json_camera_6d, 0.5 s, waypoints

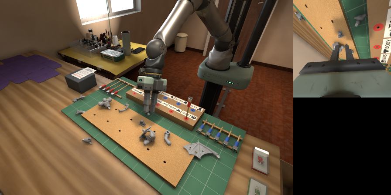R 11 44 592, -11 99 10, 79 3 61, 20. Base. Camera 491, 0 -79 -61
{"arm": {"position": [0.011, 0.044, 0.592], "rotation": [-0.602, -0.146, 0.785, 0.791, 0.027, 0.611], "gripper": 0.020}, "base": [0.000, 0.000, 0.000]}

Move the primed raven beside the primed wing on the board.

{"arm": {"position": [0.010, 0.014, 0.660], "rotation": [-0.129, 0.151, 0.980, 0.989, -0.046, 0.137], "gripper": 0.020}, "base": [0.000, 0.000, 0.000]}
